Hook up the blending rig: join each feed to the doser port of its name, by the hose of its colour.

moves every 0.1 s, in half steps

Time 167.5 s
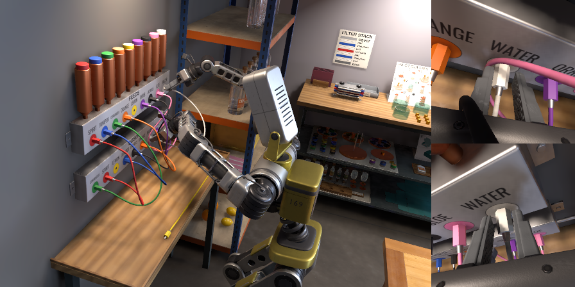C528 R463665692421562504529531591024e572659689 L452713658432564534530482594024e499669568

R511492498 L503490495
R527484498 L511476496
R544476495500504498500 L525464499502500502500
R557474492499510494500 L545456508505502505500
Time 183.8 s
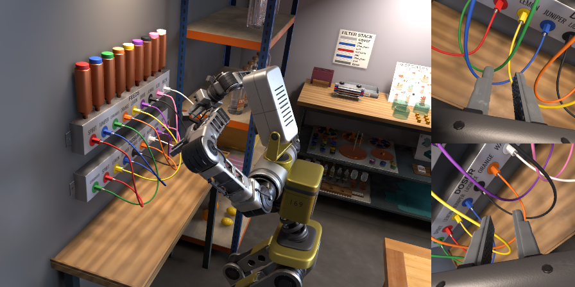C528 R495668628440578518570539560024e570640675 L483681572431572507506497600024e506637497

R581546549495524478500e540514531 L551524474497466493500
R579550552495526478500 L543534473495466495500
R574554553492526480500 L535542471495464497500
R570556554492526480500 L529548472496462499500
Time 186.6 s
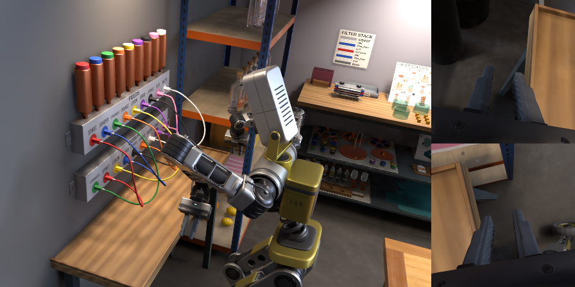C528 R552742693511594532595500470024e615688696 L500741531477565427405500531024e489653529

hold
hold
hold
hold
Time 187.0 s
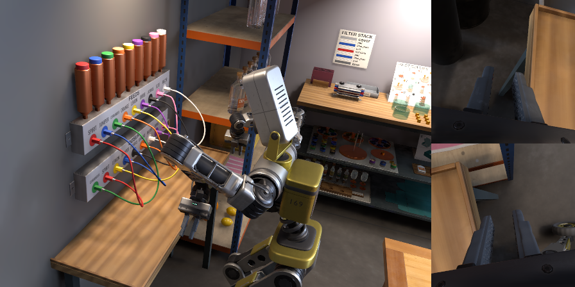C528 R552742693511594532595500470024e615688696 L500741531477565427405500531024e489653529

done
